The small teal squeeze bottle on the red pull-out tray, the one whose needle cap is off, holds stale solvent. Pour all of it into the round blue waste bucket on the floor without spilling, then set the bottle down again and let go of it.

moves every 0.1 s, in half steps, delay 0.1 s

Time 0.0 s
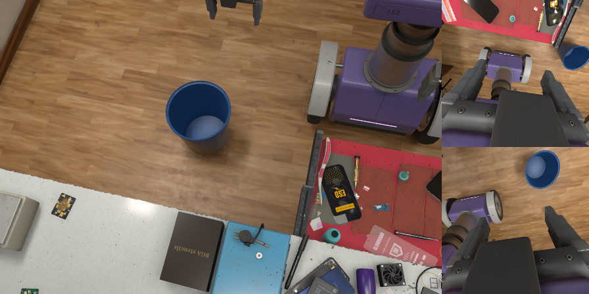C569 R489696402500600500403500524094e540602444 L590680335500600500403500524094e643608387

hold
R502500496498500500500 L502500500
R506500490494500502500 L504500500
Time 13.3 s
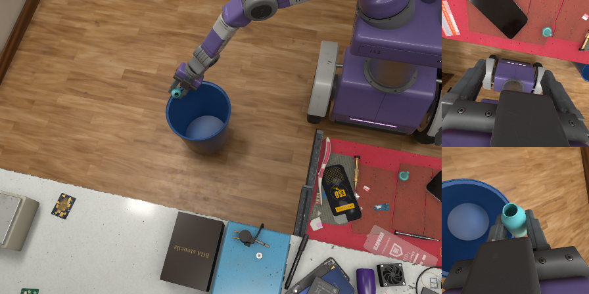C569 R424835428440578482422448534034e503729443 L614726329500600500403500524094e657648388

hold
R500500500500498500500
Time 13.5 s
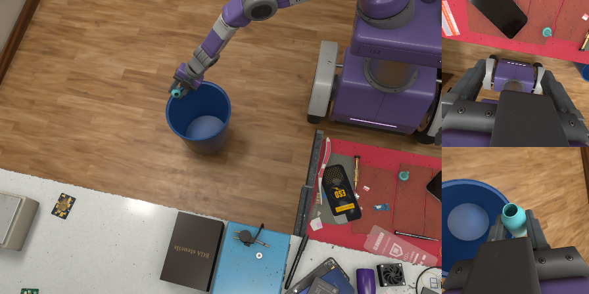C569 R424835428440578482422448534034e503729443 L614726329500600500403500524094e657648388

R500502500502494500500
R500502498506490502500
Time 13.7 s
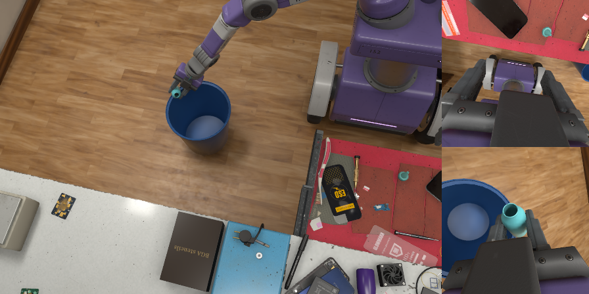C569 R424835428440578481422447533034e503729443 L614726329500600500403500524094e657648388

R502502498512484504500
R500500498518476505500
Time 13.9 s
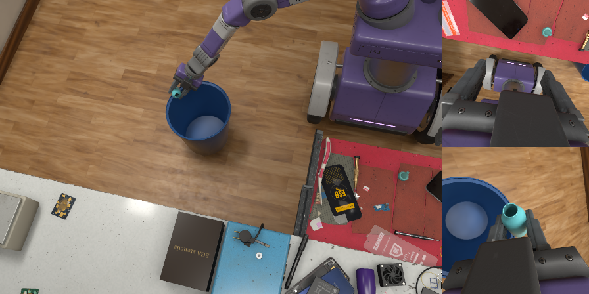C569 R424835428440578481421446528034e503729443 L614726329500600500403500524094e657648388

R500500500522472505500
R500500500524472505500
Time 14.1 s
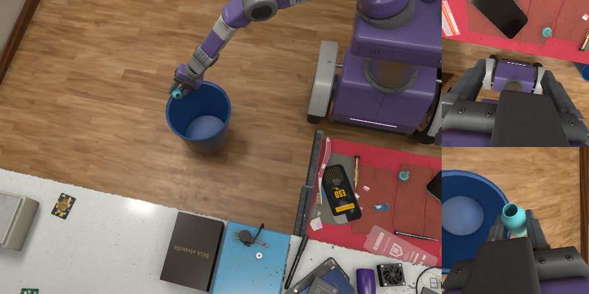C569 R424835427440578481420443516034e504729443 L614726329500600500403500524094e657648388

R500500500522472505500
R500500500522470507500
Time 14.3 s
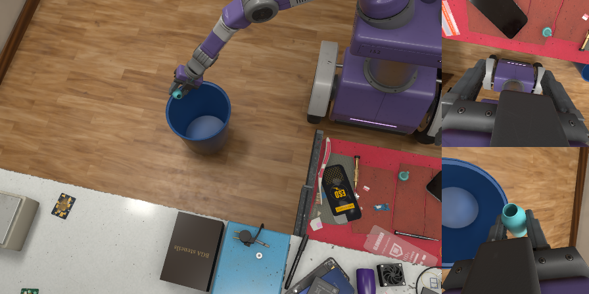C569 R424835427441579482420440502034e504729441 L614726329500600500403500524094e657648388

R500500500522470507500
R500500500522470507500
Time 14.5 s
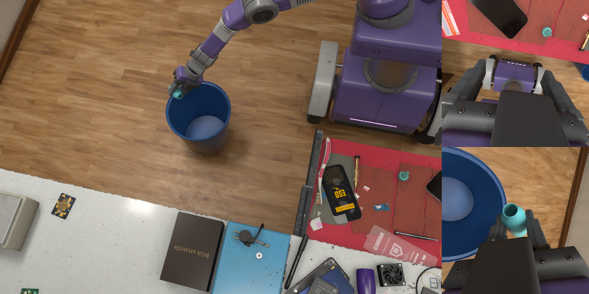C569 R424835427441579481422439488034e504729440 L614726329500600500403500524094e657648388

R500500500522470507500
R500500500522472507500e502502492
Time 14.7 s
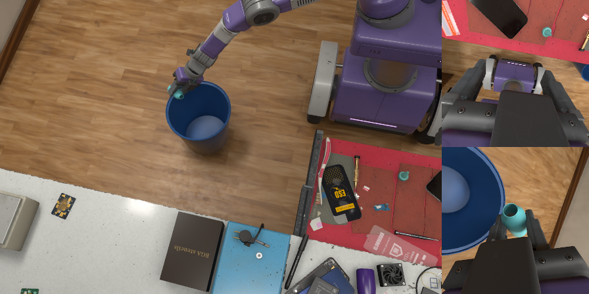C569 R424835428441579481426438473034e504729439 L614726329500600500403500524094e657648388

R500500500522472507500
R500500500520472507500
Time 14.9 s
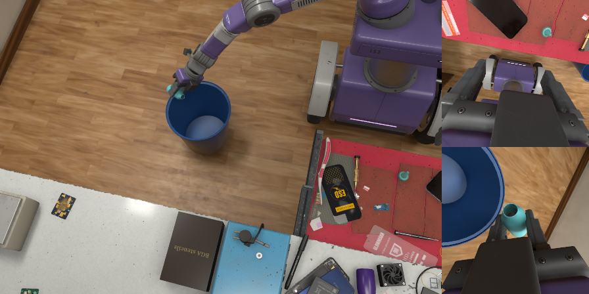C569 R424835428441579482431439461034e504730438 L614725329500600500403500524094e657648388

R500500500520472509500
R500500500520472509500
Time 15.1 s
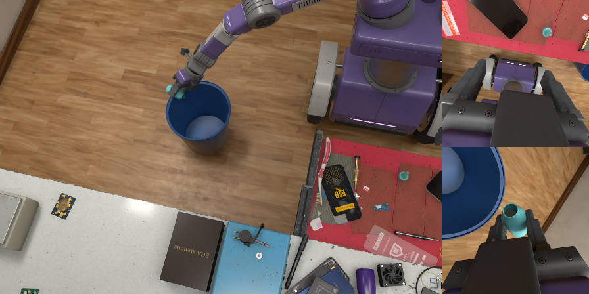C569 R424835427441578481438441449034e505730436 L614726329500600500403500524094e657648388

R500500500520474509500
R498498500518474509500
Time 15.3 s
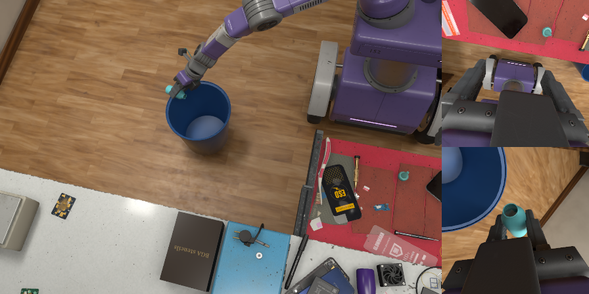C569 R424835427440578481446443438034e505731434 L614726329500600500403500524094e657648388

R498498500518476511500
R498500500518476511500
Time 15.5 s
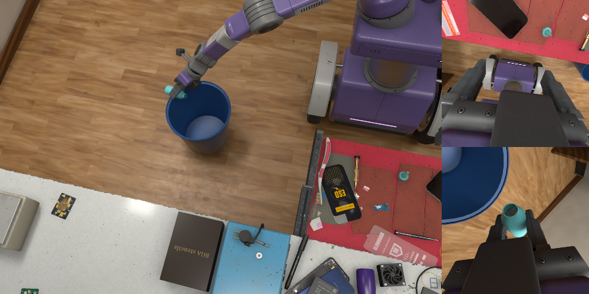C569 R424835428439577481455446429034e506731432 L614726329500600500403500524094e657648388

R500500498518476511500
R498498502517478513500
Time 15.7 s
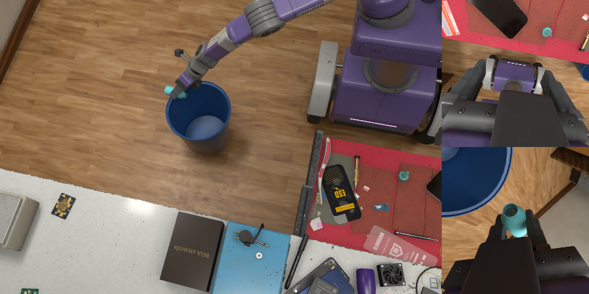C569 R424835427438576480464450421034e507732430 L614726329500600500403500524094e657648388

R500498500517480513500
R498498500517480513500
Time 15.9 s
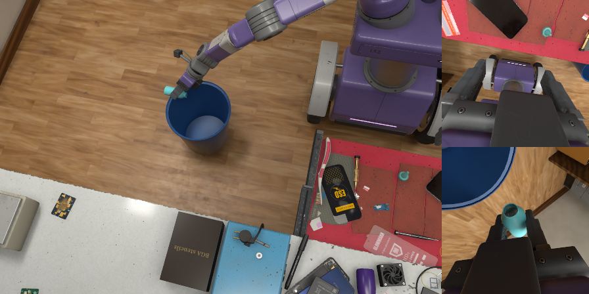C569 R424835428436574480473453416034e508734428 L614726329500600500403500524094e657648388

R498498498517480515500
R498498500517480517500
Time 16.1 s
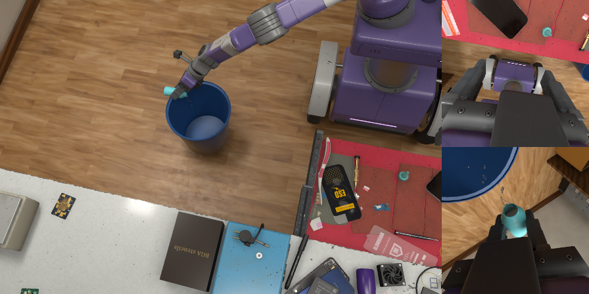C569 R423835427434572479482458411034e509735426 L614726329500600500403500524094e657648388

R498498498515480519500
R496498502515482521500
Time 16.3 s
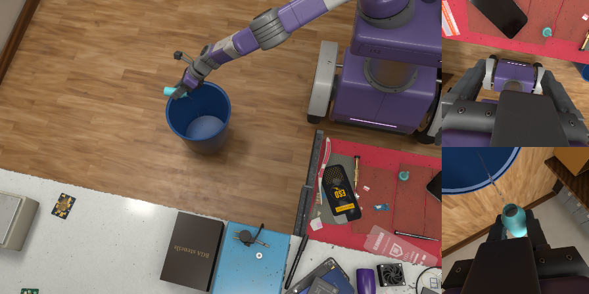C569 R423834427430568478492463408034e511737423 L614726329500600500403500524094e657648388

R498498500513484523500
R498496498513486523500
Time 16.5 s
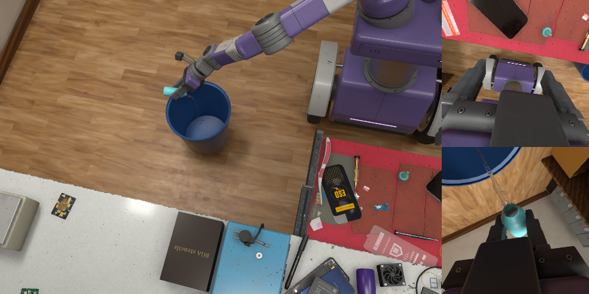C569 R423834427426564477501467405034e512740422 L614726329500600500403500524094e657648388

R496494500511488526500
R496494500509490528500
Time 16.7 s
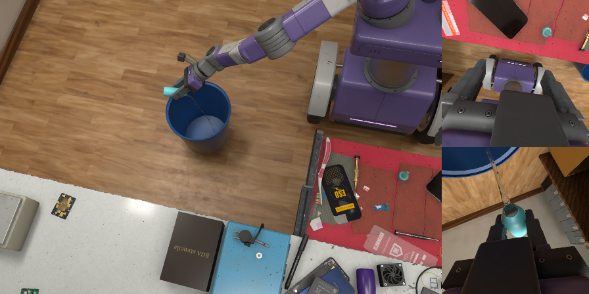C569 R423834427422558476509472404034e514744420 L614726329500600500403500524094e657648388

R496496500505492530500
R496494498503492532500
